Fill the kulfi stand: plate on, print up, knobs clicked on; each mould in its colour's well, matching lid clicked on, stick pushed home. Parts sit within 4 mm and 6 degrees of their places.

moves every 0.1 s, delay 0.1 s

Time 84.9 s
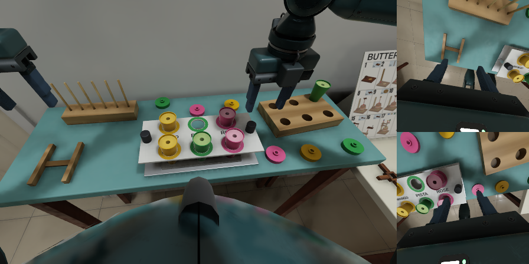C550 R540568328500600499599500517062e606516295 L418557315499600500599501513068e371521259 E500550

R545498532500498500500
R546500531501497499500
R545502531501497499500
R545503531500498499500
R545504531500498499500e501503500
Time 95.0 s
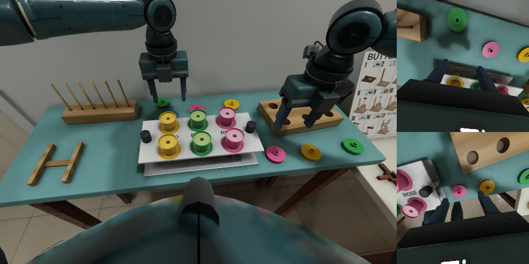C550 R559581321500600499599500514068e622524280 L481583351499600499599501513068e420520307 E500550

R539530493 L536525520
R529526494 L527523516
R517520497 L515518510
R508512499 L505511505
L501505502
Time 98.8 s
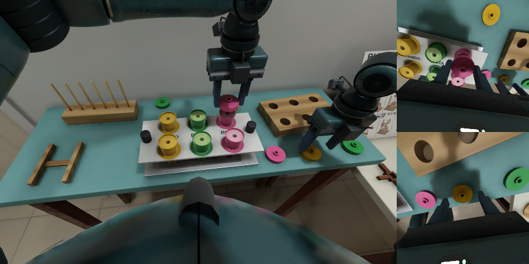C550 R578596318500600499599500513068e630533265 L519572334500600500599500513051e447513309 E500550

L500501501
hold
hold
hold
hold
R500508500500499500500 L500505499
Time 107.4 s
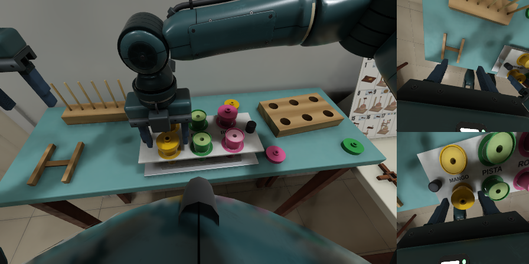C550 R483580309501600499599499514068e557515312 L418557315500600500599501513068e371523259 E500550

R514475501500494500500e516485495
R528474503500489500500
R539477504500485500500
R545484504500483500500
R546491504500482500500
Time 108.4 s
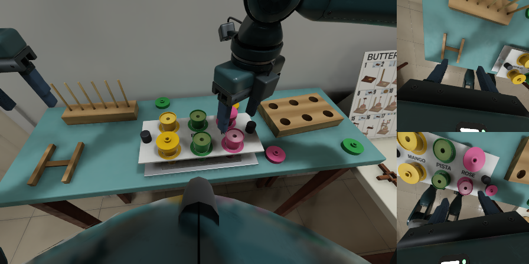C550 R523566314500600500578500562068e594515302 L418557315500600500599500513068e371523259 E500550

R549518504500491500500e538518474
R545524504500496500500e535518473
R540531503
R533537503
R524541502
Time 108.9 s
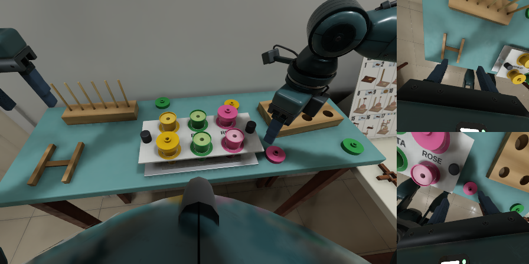C550 R547579316500600500570500571068e615524288 L418557315500600500599500513068e371523259 E500550

R515541502
R507532501
R502520500
R500509500
hold
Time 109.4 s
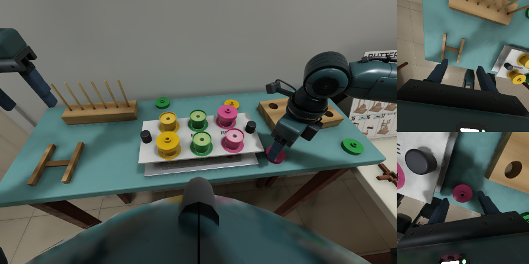C550 R553596317500600500570500571068e620533283 L418557315500600500599500513068e371523259 E500550

R500500500
R500500500
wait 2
R500508500500500499500
R499516499
R499517499
R500512500
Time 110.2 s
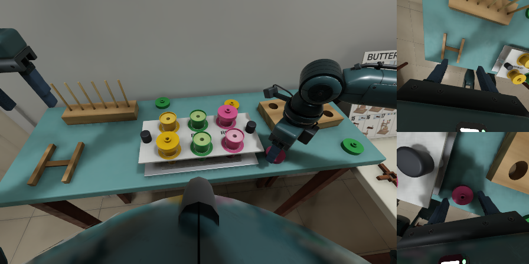C550 R553600316501600500570499571068e620535284 L418557315500600500599501513068e371523259 E500550

R500507500
R500502500
hold
hold
R500500500499500500460
R500500500499500500460e499497502
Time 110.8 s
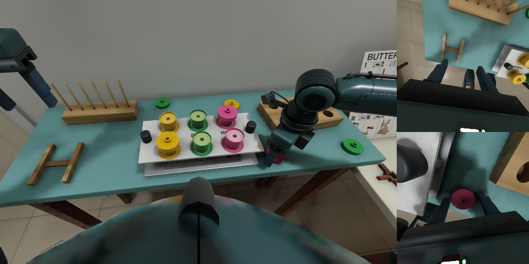C550 R553603316501600500570499571068e619536284 L418557315500600500599501513068e371523259 E500550

R500500500500500500460e500495499
R500500500501500500460e500499500
R500500500500500500490e501501499
R500500500500500500490
R500495500500500500490 L503500504
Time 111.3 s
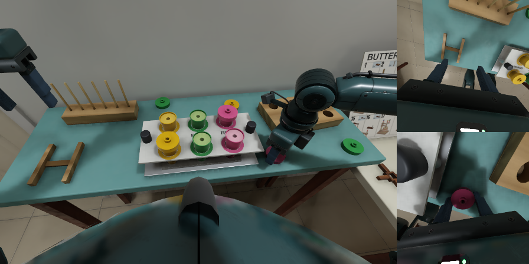C550 R553603316501600499570500571051e619535285 L418557315500600500599500513068e371523259 E500550

R500485500 L509499510e506491511
R498471501 L518499519
R495457500 L527499529
R491452500500504500500 L533500536
R488457500500510500500 L534500537
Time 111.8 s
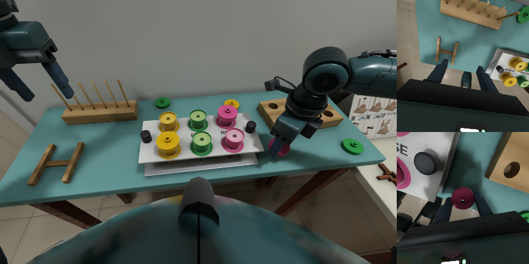C550 R552591317501600500570500571051e619531285 L425557323499600500599501513068e376518269 E500550

R485464499499515500500e488479510 L535502537
R482471499499517500500 L534505538
R479478499500518500500 L533508537e534493532
R476482499500518500500 L534510537500500499500
R474487499500518500500 L533513535
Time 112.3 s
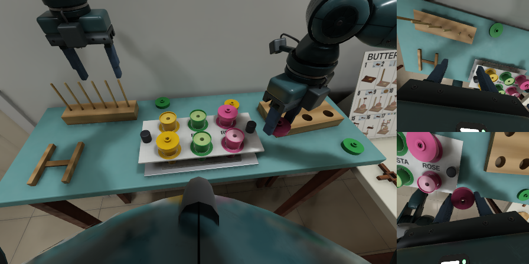C550 R543572316501600499587499549051e613521290 L444559344499600499599501513068e393513290 E500550

R471492499500518501500 L531519534
R469498499500517501500 L529525533
R467505499500516500500 L527530530
R471509499500512500500 L523536526
R481511499 L518542521e525518513
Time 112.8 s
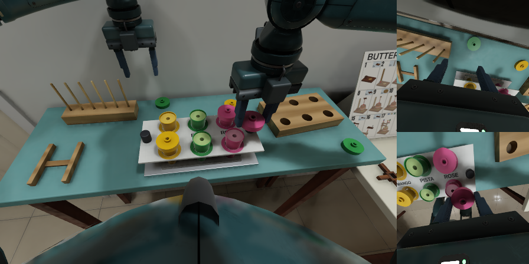C550 R526569315501600499598499518051e599516299 L461571362500600499599500513068e413518304 E500550

R490509499 L513544514
R497505500 L508543509
L504537505
L501525502
L500513501
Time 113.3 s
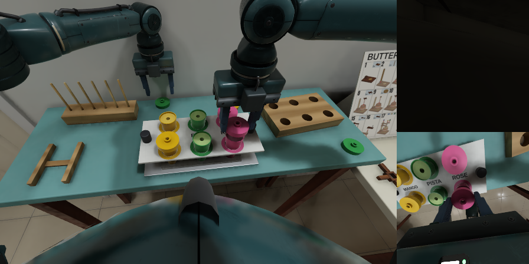C550 R521573315501600499599499514051e595517302 L467593370500600499599500513068e423530310 E500550

hold
L499502500
R500501500
hold
R500500500
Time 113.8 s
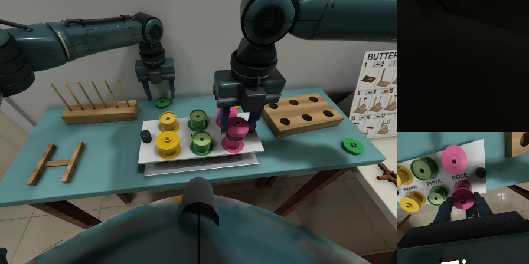C550 R521573315501600499599500514051e595517302 L467597370500600500599500513068e422531310 E500550

hold
hold
R500505500 L500507501
R500510500 L500514501
R500512500 L500517501499500500500
R500510500 L500513501
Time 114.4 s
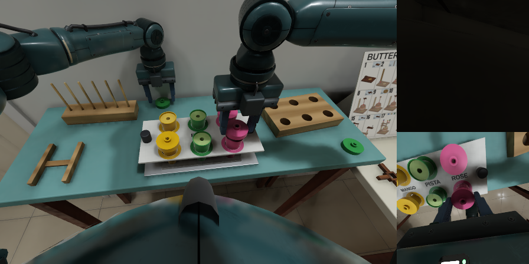C550 R521576315501600499599500514051e595518303 L467601370500600500599500513068e423533310 E500550

R500509500 L500508501
R500508500
R500509501e500500500
R500511500
R500512500
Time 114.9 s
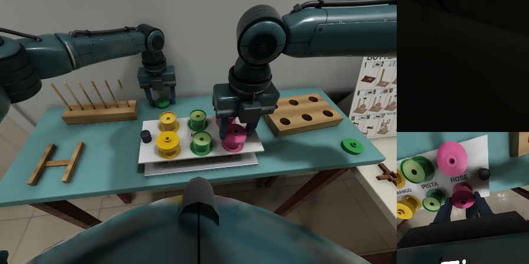C550 R521580315501600500599499514051e595520303 L467603370500600500599500513068e423535310 E500550

R500513501
R501513500
hold
R501507500
R500502499
R500501499
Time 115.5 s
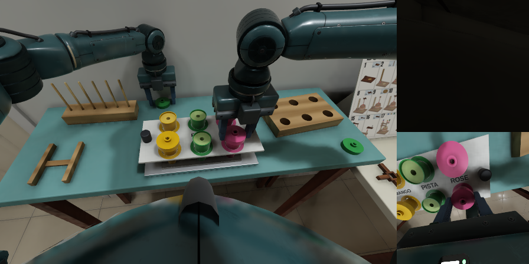C550 R521580315500600500599500514051e595520304 L467603370500600500599500513068e423535311 E500550

hold
hold
R500501500499500500517 L499500501499500500460
L500500501499500500460
L500500501499500500460
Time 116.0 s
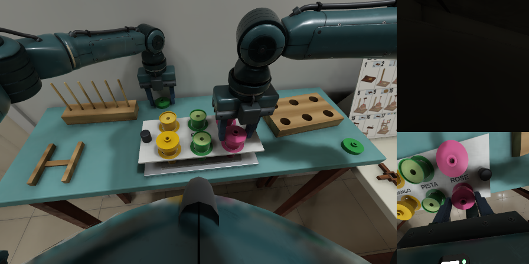C550 R521580315500600499599500514058e595520303 L467603370500600500599500513058e423535310 E500550

L500500501499500500460
L500500501499500500490
L500500501499500500490
R500494500 L501496500499500500490
R500485501 L502487497e500490500
R509478501 L509476490e498484499
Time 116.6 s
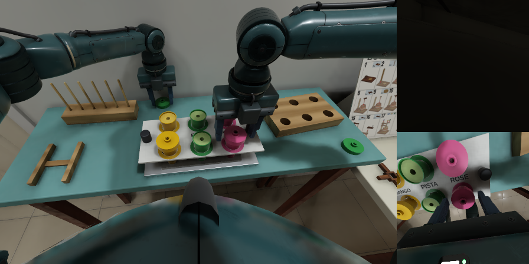C550 R521580314500600499599500514068e595520303 L468603370500600500599500513051e423535310 E500550

R523476501 L517470479e494482497
R537482503 L523467471e494479496
R548493505 L525468468e496480496
R553501505 L526471467e500481497
R554506505 L527472466
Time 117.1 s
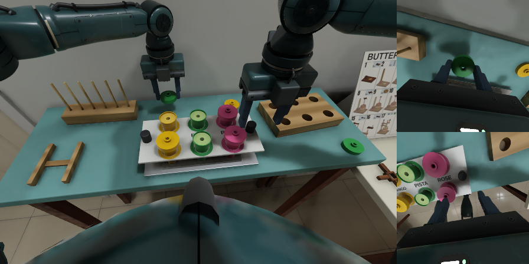C550 R536570316500600499599500514068e608518294 L477587358500600500599500513051e421524309 E500550

R553510505 L528473466
R554512505 L528475465
R553513505 L528479466
R553515505501501500500 L527484466
R551516505 L521492474e512488499
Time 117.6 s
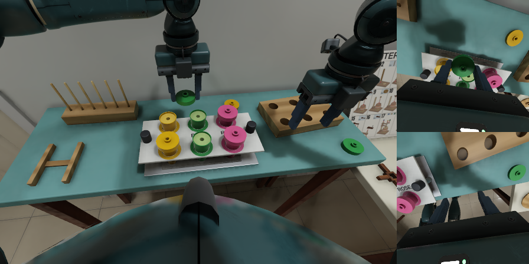C550 R566575319500600499599500514068e625527274 L493573339500600499599500513051e424516308 E500550

R551517505 L513502484e508495500
R551519505 L506505492
R551521505 L503504497
R547522505
R543523504
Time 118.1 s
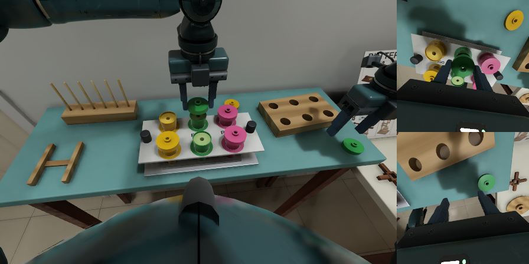C550 R595585322500600499599501513068e633533258 L500572331500600499599500513051e428513308 E500550

R534522503
R520518502
R509511501
R503505501
hold
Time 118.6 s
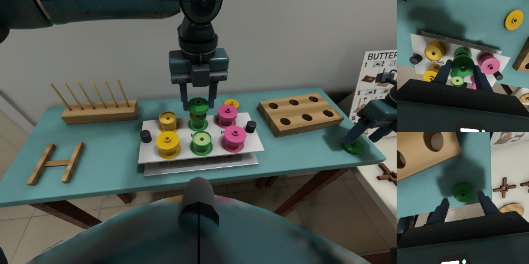C550 R610596324500600499599500514068e634535253 L500572331500600499599500513051e428513308 E500550

L500501500
hold
hold
hold
R499509500 L500506500
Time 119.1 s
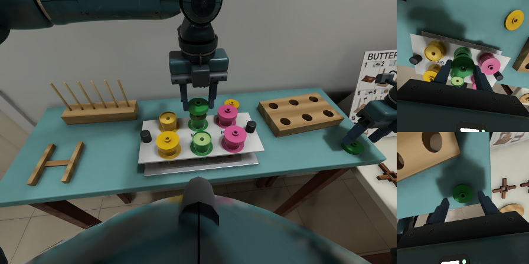C550 R610596324500600499599500513068e634535253 L500572331500600499599500513051e428513308 E500550

R499517500 L500511500
R500517500e501499502 L500512500
R500513499e501499502 L499510500
R500507500e501500501 L499509500
R500502500e500501501 L500508500
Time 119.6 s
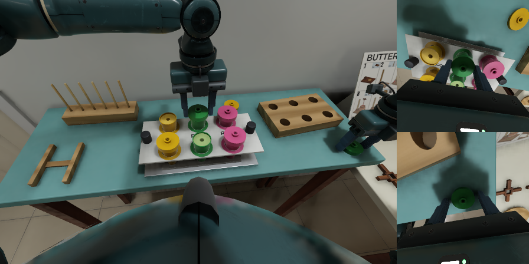C550 R610604324500600499599500513068e634536254 L500578331500600499599500513051e428516309 E500550

Re500500500 L500508500
L500509499
R500500500 L500509499
L500513500
L500513500
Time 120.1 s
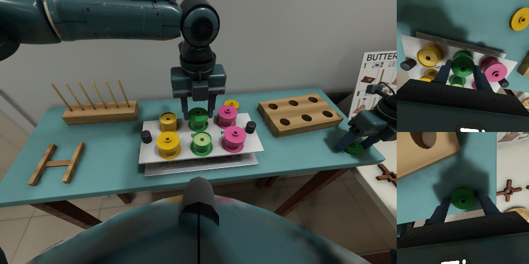C550 R610604324500600500599500513068e634536255 L500581331500600500599500513051e428517309 E500550

L500512500
L500507500
L500502500
L500501500
hold
